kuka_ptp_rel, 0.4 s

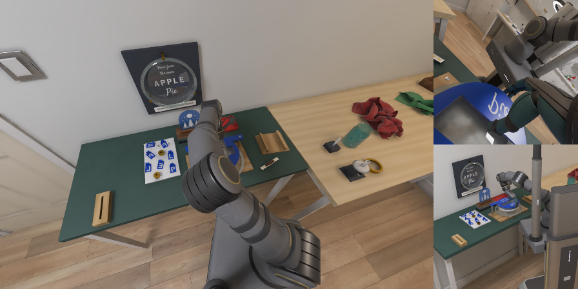R joints -77 48 -63 92 34 103 162, 339 189 899, 1 0 -100, -91 -41 -1, 59, tips 12 4 104, 20 76 105, 5 76 105. Torso joints 496. Base. Camera 13 170 1460, 59 8 -80, 13 -99 0

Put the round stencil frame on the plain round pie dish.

PTP_REL {A1 -0.32, A2 1.02, A3 0.26, A4 0.23, A5 0.13, A6 -1.04, A7 0.73}
GRIP(44.0)
